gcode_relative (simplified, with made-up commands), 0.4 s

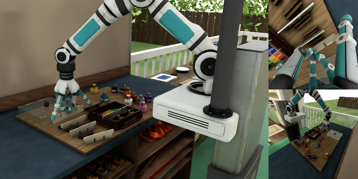R 586 259 87, 0 0 -100, 100 0 0, 3, tips 0 -8 146, 104 -33 137, 6 7 148, -7 8 147, -104 -34 137. Base. Camera -302 942 560, 57 -75 -32, -79 -61 4

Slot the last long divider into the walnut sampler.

G91 G1 X-26.1 Y-76.4 Z14.3 A0.0 B0.0 C0.0 S0.0
M100 (little) 4.2 1.4 2.4
